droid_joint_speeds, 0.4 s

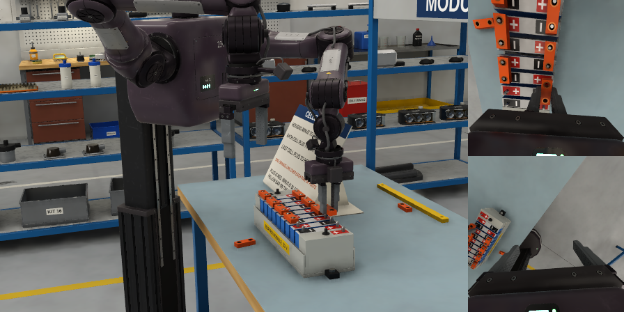R joints 152 54 -147 101 -84 30 121, 455 -379 365, 0 0 -100, 0 -100 0, 110. L joints 92 9 -109 85 -71 3 124, 465 -5 125, 0 0 -100, 68 73 0, 19. Torso joints 860. Base. Camera 1059 -1394 638, -51 82 -24, 85 52 -3

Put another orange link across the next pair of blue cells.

[0.00, 0.00, 0.00, 0.00, 0.00, 0.00, 0.00, 0.00, -0.03, -0.03, -0.02, -0.05, 0.02, -0.01, -0.04, 1.00, 0.000, 0.000, 0.000, 0.000]
